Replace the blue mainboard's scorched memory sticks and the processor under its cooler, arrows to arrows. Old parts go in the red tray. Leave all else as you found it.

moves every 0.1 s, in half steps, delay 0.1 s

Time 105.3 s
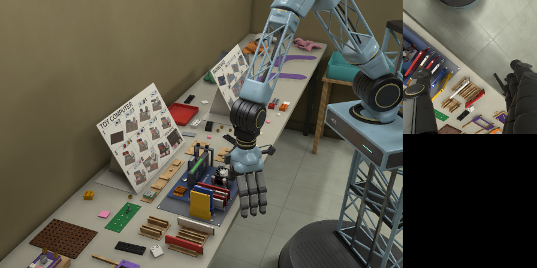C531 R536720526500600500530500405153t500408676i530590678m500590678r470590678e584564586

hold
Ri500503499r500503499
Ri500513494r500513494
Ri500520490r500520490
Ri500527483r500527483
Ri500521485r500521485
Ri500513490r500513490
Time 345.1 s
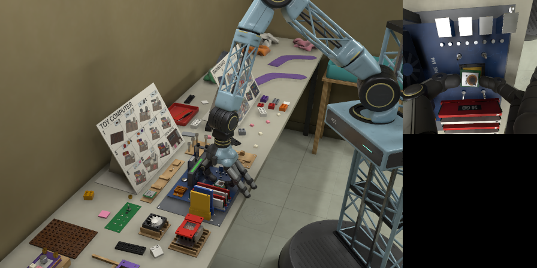C531 R522756587500600501587501451032t500471658i530625657m500527660r470625657e563585623

Rt500499499m500498499r500499501
Rt500501498i500496503m500495497r500494505
Rt500502498i500491507m500494497r500493506
Rt500504499m500494498r500492506
Ri500492506r500492506
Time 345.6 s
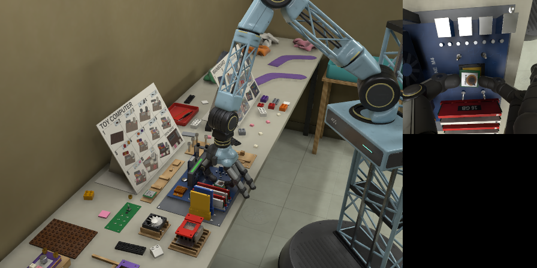C531 R522756587500600501587500451032t500471658i530617663m500526660r470618663e563585623

R500498500i500492506r500492506
Ri500492505r500492505
Ri500492505r500492505
R500498500i500492505r500492505
R500494500i500492505r500492505
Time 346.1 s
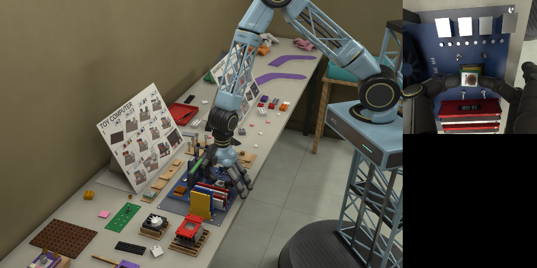C531 R522756587500600501587500451032t500471658i530605671m500526660r470606671e563585623

R500486500i500492504r500492505
R500478500
R500474500i500495502r500497501
R500474500
R500484500
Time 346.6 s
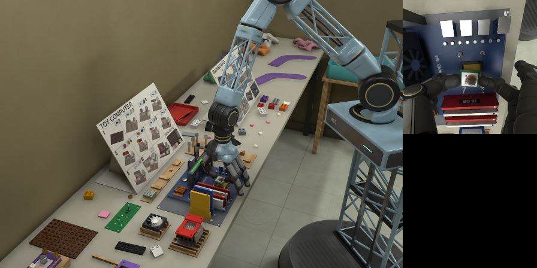C531 R522751587500600501587500451032t500471658i530597675m500526660r470597676e566582624

R500494500i500498501r500497501
hold
hold
R500474503
R500446507500502500500
R502418514500506500500
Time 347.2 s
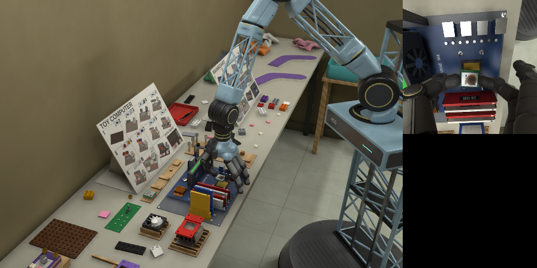C531 R522746587500600501587500451032t500471658i530595676m500526660r470595676e571577627

R502406521498510499500
R497406540498516499500
R493418565498520499500
R488444586498526499500
R484470601498532499500
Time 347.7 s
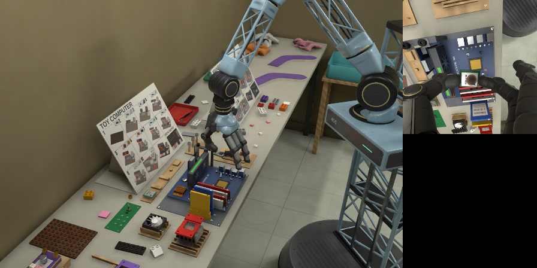C531 R521723599500600500579500439032t500471658i530595676m500526660r470594676e588565636

R481490608497534500500
R481496611497534500500
R484500611498534499500
R482500610498532499500
R481500608499532502500
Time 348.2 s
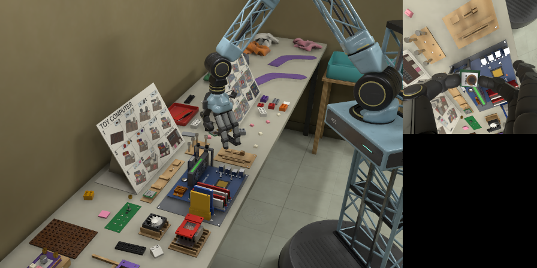C531 R517720628500600497556498417032t500471658i530595676m500526660r470594676e593566649

R481498611499532502500
R482498610500534500500
R482500610500534500500
R484500608500532500500
R484500608499532502500
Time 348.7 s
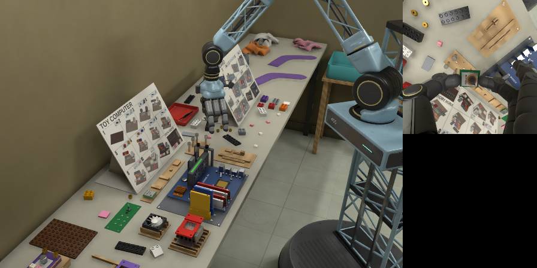C531 R512720658499600496528496404032t500471658i530595676m500526660r470594676e596571660

R481502608499534502500
R478502609497534500500
R470510606497532500500
R462520599499532502500
R451534591499530502500
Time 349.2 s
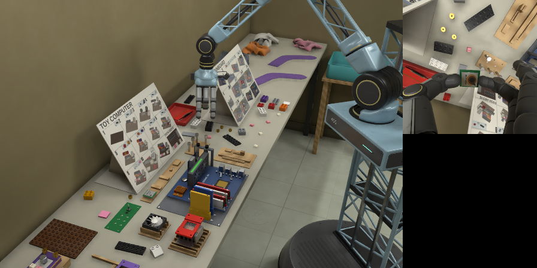C531 R506721684497600493501493400032t500471658i530595676m500526660r470594676e595578669

R443542582498528503500e466572545
R436550575496526505500
R432554567498522506500
R427554563498520506500
R428550566495518506500
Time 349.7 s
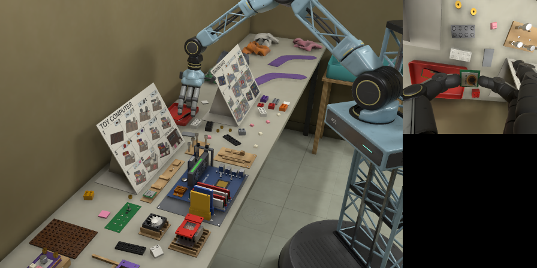C531 R489734708493599491474489404032t500471658i530595676m500526660r470594676e583603682

R429544574494512508500
R431538575494508511500
R434530571494506511500
R446524562496502509500
R468526536498500506500
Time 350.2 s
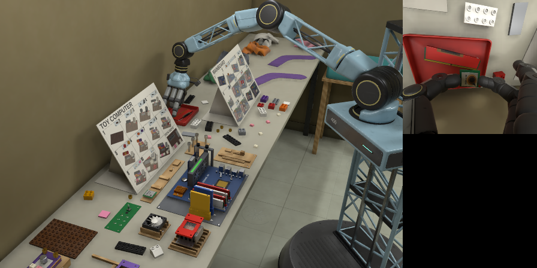C531 R471744728485598485465481408032t500471658i530595676m500526660r470594676e574632690

R487528510
R497518498
hold
hold
hold
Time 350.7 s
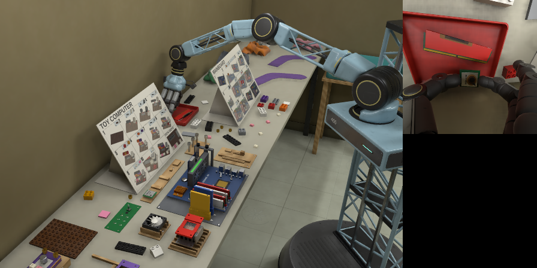C531 R468749731484597484466480408032t500471658i530595676m500526660r470594676e573637690

hold
hold
R500512500
R500524500499500502500
R500530500
R500526500
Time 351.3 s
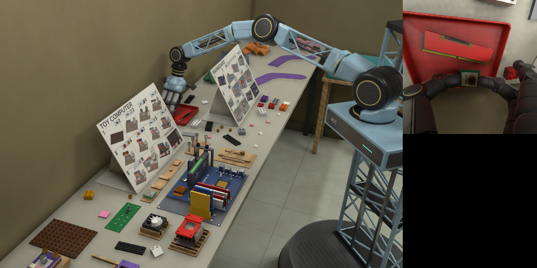C531 R468751731483597484466479408032t500471658i530595676m500526660r470594676e573639691

R501516498
hold
hold
hold
hold
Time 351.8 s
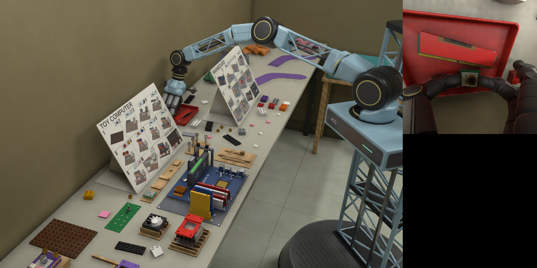C531 R468755731483597484466479408032t500471658i530595676m500526660r470594676e573641691

R500504500
R500508500
R500510500
R500510500
hold
hold
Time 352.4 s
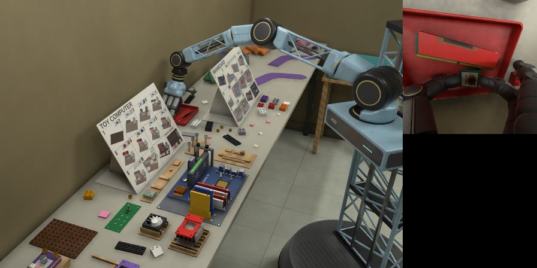C531 R468757731483597484466479408032t500471658i530595676m500526660r470594676e573643691

R500500500
hold
R501500498
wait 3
Rt500502499m500496498
R500498500t500501500m500499500
Rt500499500m500501500
R500500500
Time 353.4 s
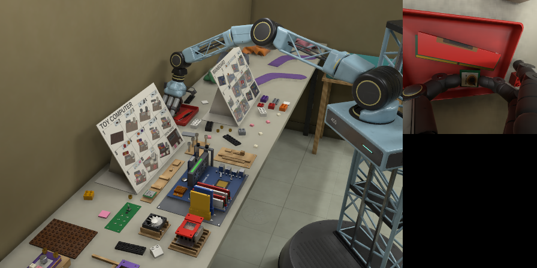C531 R468757731483597484466479408032t500471658i530595676m500526660r470594676e573642691

Rt500498500m500502500
R500498500t500496500i500512494m500505500r500513494
R500494500t500495500
R501490498i500514492r500513492
R501482498t500499500i500514491r500512492
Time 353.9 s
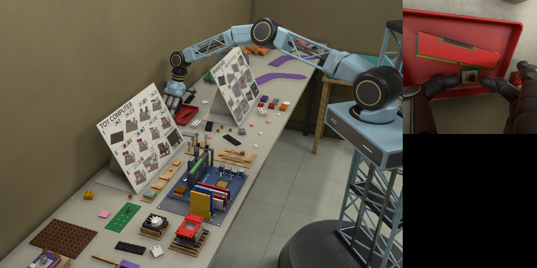C531 R468756731483597484466479408040t500467658i530605671m500531660r470606671e573642691

R500472500i500514490r500513490
R498464499i500512491r500512491
R498464499i500508494r500508493
R500478500i500505496r500505496
R500492500
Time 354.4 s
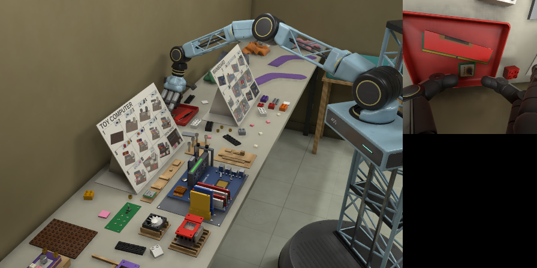C531 R468749731483597484466479408042t500467658i530624658m500531660r470622659e574637691

Rr500502499
hold
R502494497
R512464484504500498500r500501499
R523430467506500495500
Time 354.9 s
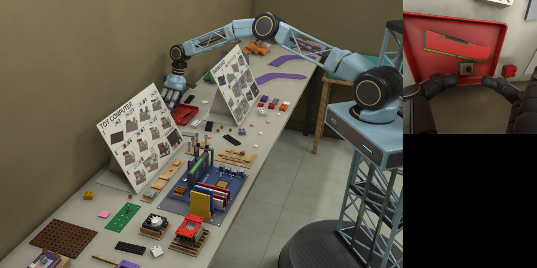C531 R469748730483597484466479408042t500467658i530624658m500531660r470623659e575632690

R532406454508498493500
R539408449506496492500
R548416443506490492500
R557426435506480492500
R564444428506470492500
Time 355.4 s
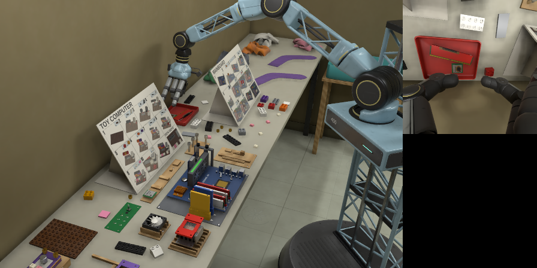C531 R479725717489599491470488405042t500467658i530624658m500531660r470623659e583602681

R569462422505464494500
R565476411503460492500
R551484403505460494500
R525492394504462495500
R504498388502466497500
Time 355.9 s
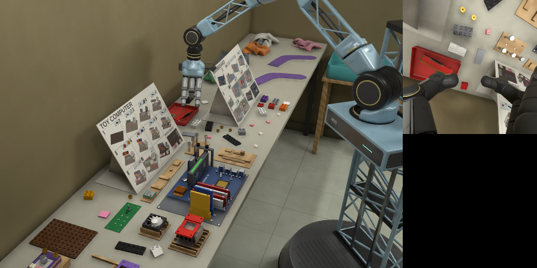C531 R494717694496600495503495400042t500467658i530624658m500531660r470623659e591583671

R484502388500472497500
R474504388500476497500
R470504390501476498500
R470504390502476501500
R468504390500476500500e468506466
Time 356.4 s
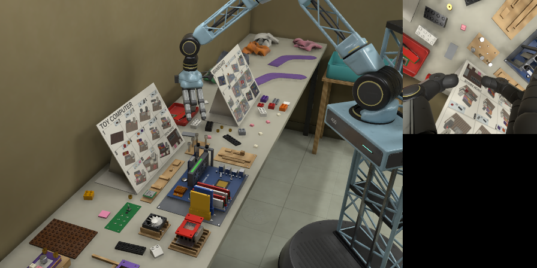C531 R489718663498600496529496404042t500467658i530624658m500531660r470623659e583581660

R468506390501476498500e465510466
R469506391503476500500
R469506391502476501500
R469504391500478500500
R469506391500478500500
